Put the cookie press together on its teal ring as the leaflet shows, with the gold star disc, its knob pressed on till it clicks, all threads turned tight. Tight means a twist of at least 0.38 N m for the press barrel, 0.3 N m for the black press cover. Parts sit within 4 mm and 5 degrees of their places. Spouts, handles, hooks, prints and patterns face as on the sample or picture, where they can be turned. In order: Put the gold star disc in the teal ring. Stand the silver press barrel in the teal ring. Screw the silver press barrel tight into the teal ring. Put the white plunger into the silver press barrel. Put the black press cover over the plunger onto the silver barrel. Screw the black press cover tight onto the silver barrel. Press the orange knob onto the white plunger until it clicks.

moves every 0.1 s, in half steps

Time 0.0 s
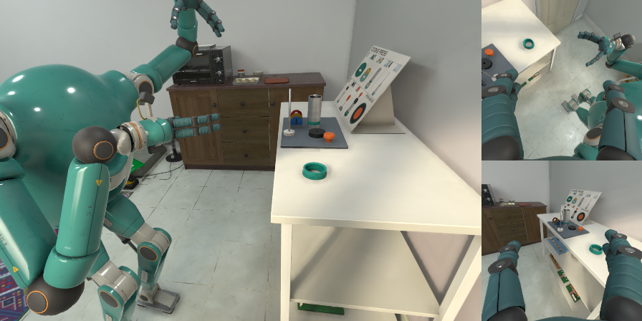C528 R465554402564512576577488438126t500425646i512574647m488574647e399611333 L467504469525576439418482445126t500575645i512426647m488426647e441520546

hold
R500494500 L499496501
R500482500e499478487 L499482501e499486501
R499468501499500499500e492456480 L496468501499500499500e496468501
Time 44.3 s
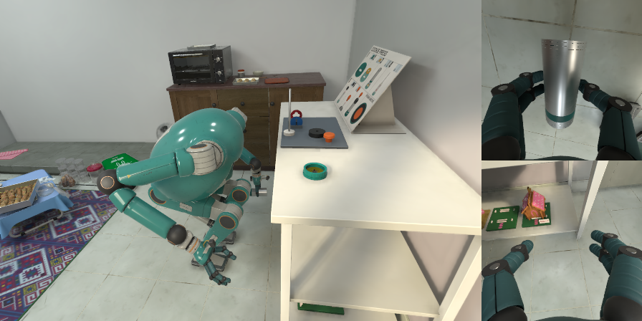C528 R473705415577562482477500403089t500446646i512552647m488552647e375619443 L509756607502599514490515402046t500532644i512468646m488468647e459663644

hold
R500498500 L500498500
R500494500 L500492500e494498497
R500488500e495496507 L500486500e484496488
R500480500e492492510 L500480500e477492483
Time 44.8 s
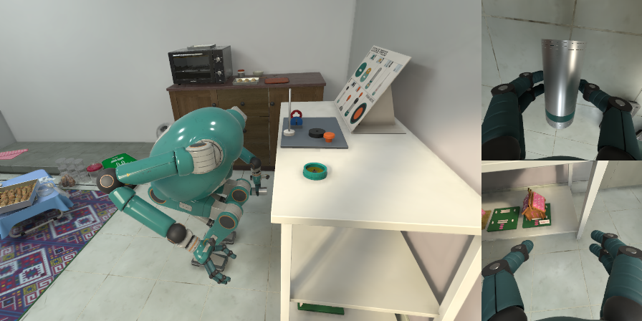C528 R473702415577561482477500403089t500446646i512552647m488552647e374618444 L509753607502599514490515402046t500532644i512468646m488468647e458663643

R500474500e491490514 L501474501e480486483
R500470500e488488516 L501468501e481482485
R500464500e488486519 L500462500i500530490m500530490e480476483
R500456500e486484521 L500456500e480472483
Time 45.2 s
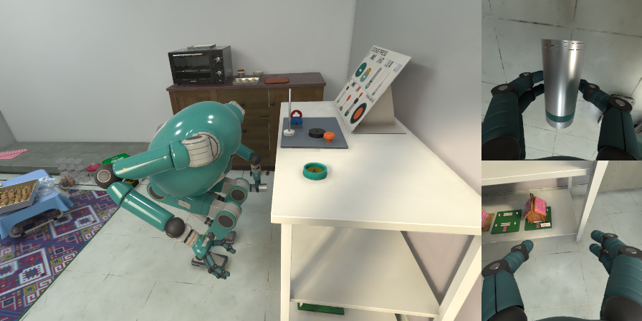C528 R473695415577561482477500403089t500446646i512552647m488552647e372615447 L509746608502599514490515402046t500532644i512468646m488468646e453659639

R500450500499500499500e486480523 L503452500e481468485
R500446500e486478521 L501446499e481466485
R500448500e488478519 L500446500e482464486
R500454500e491482517 L500452500e485466489
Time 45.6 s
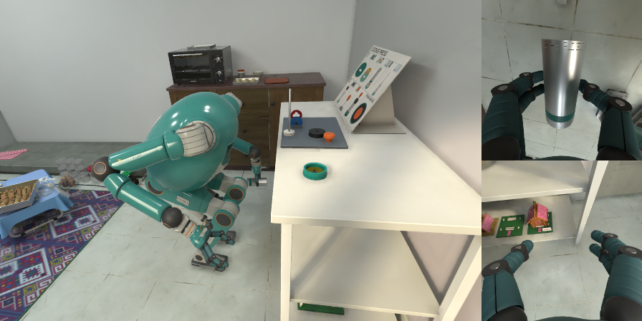C528 R473683415577561482477500403089t500446646i512552647m488552647e369610452 L510734608502599514490514402046t500532644i512468646m488468646e449651636

R500458500e492482512 L500458500e488468490
R501460501e492482510 L500460500500500500500e489468491
R500464500e494482508 L501462499e492468491
R500462500e494480508 L500462500e492468491
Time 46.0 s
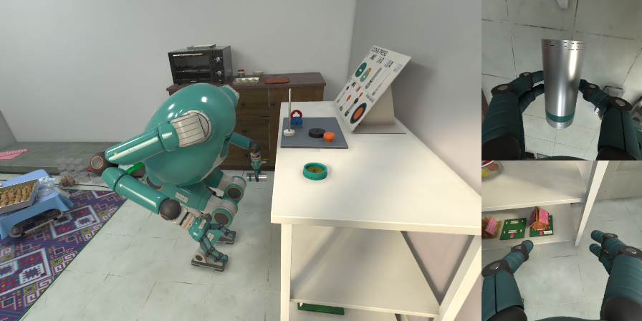C528 R473674415577561482478500403089t500446646i512552647m488552647e367606454 L510725607502599514490514402046t500532644i512468646m488468646e447644634

R500458500e494478508 L500458500e491468490
R501460499501500499500e495480507 L500460500e492468491
R500460500e495478507 L500458500e492468491
R500460500e495476507 L500458500e492468491
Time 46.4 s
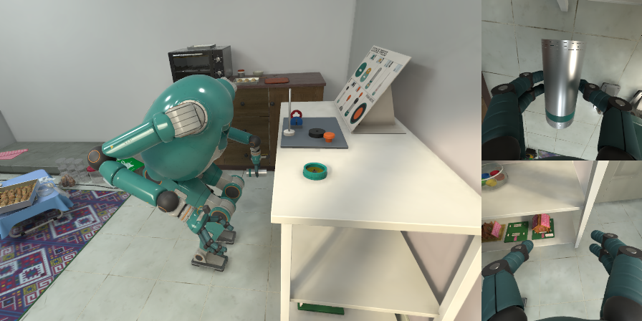C528 R473665415578560482478500403089t500446646i512552647m488552647e366601456 L510716607502599514490514402046t500532644i512468646m488468646e445637632

R500462500e496476504 L500462500e493468493
R501460499e496474504 L501460501e493468493
R500460500e496474504 L500458500e493466493
R500458500e497472506 L500456500e493466493
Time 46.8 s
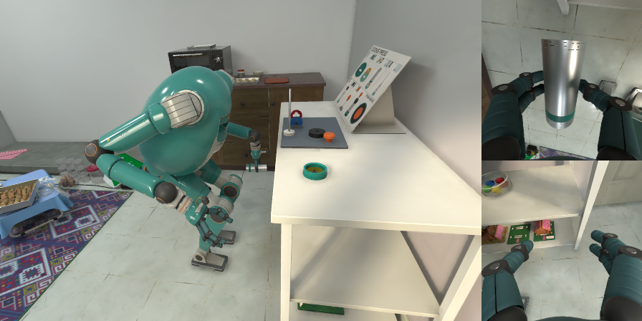C528 R473656415578561482477500403089t500446646i512552647m488552647e365595457 L510707607502599514490514402046t500532644i512468646m488468646e444630630

R500458500e497472503 L500458500e493466493
R500456500e497470503 L500456500e493466493
R500458500e497470503 L500458500e493466493
R500458500e497470503 L500458500e492466491
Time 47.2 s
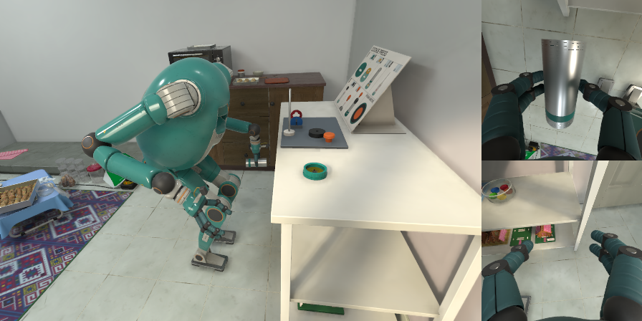C528 R473646415578561482477500403089t500446646i512552647m488552647e365589458 L510698607502599514490514402046t500532644i512468646m488468646e443623628

R500460500e497470503 L500460500e492466491
R500458500e497470503 L501456499e493466493
R501456501e497470503 L501454499e493466493
R501454501e497470503 L500454500e493466493
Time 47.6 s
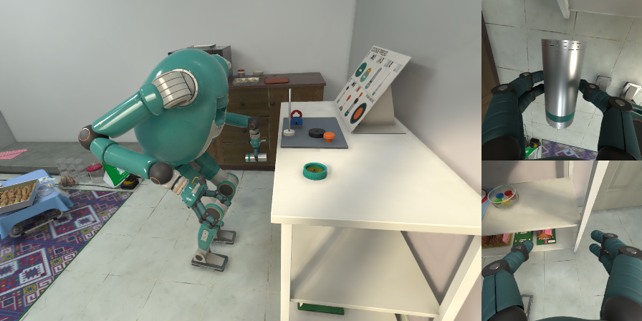C528 R473637415578561482477500403089t500446646i512552647m488552647e364582459 L510688607502599514490514402046t500532644i512468646m488468646e441615626

R501458499e499472501 L500460500e493466493
R501460499e499472501 L500460500e495466491
R500460500e499470501 L503458500e493466490
R500456500e497470503 L503454500499500499500e493464490
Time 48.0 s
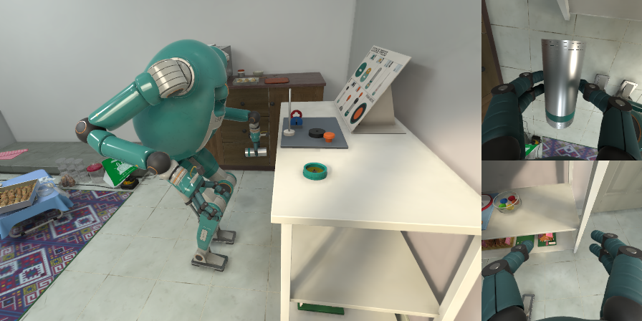C528 R473628415578561482477500403089t500446646i512552647m488552647e364575459 L510679607503599514490514402046t500532644i512468646m488468646e440608624

R500456500e497472503 L501456499e493464490
R500458500e497472503 L500458500e495466488
R500460500e498474504 L500458500t500466487e495466488
R500460500e498476504 L500460500e496466487
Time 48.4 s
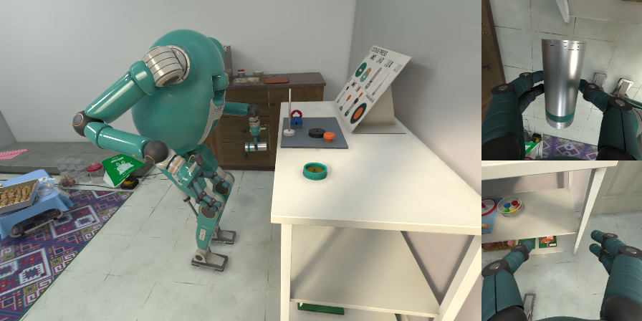C528 R474618415578560482477500403089t500446646i512552647m488552647e363569460 L511669607503599513490514401046t500532644i512468646m488468646e439600622

R500460500e498478504 L500460500e496466487
R500460500e498478504 L500458500e495466486
R500460500e498480504 L500458500e494466484
R500464500e498484504 L500462500e495468483
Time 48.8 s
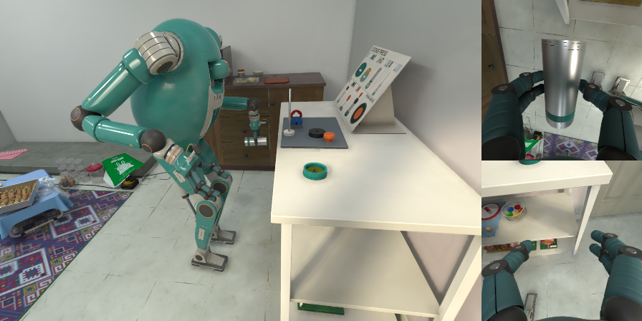C528 R474609415578560482477500403089t500446646i512552647m488552647e363565461 L511660607503599513490514401046t500532644i512468646m488468646e438592619

R500470500e498488504 L497470503e495470483
R497476500e500492506 L496476501501500501500e495474483
R497484500e498496504 L496482501e494482484
R497492500500500503500 L493490501e494492484
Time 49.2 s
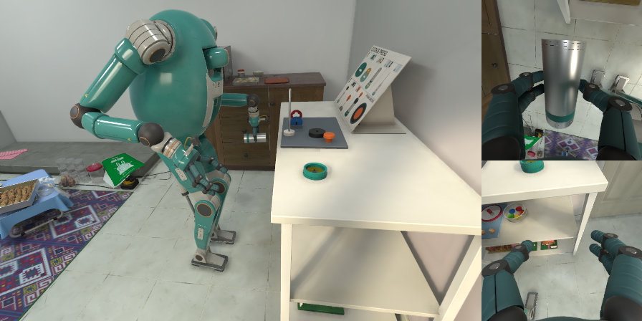C528 R473605415577561482477500403089t500446646i512552647m488552647e363563462 L510656607502599514489514402046t500532644i512468646m488468646e437587615

R499496501 L493496501501500501500e494500487
R499498501 Le499502493
R500498500
L504496499
